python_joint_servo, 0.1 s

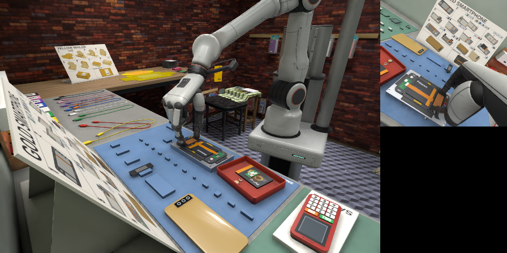R joints 33 -5 123 25 37 -53, 530 -186 44, 3 12 -99, 98 -21 1, 24, tips 22 35 177, 21 96 178, 9 64 89, -14 61 80, -31 60 72. Torso joints 370. Base. Camera 1014 155 344, -75 -52 -41, -57 82 -1
arm.servo_j([0.569, -0.080, 2.153, 0.444, 0.650, -0.928])
arm.gripper.move(0.024)
arm.move_thumb(0.022, 0.035, 0.177)
arm.move_index(0.021, 0.096, 0.178)
arm.move_middle(0.009, 0.064, 0.089)
arm.move_ring(-0.014, 0.061, 0.080)
arm.move_little(-0.031, 0.060, 0.072)
torso.move(0.370)
base.move(0.000, 0.000, 0.000)

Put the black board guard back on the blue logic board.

arm.servo_j([0.573, -0.070, 2.173, 0.487, 0.627, -0.961])
arm.gripper.move(0.009)
arm.move_thumb(0.023, 0.052, 0.173)
arm.move_index(0.024, 0.080, 0.174)
arm.move_ring(-0.014, 0.061, 0.079)
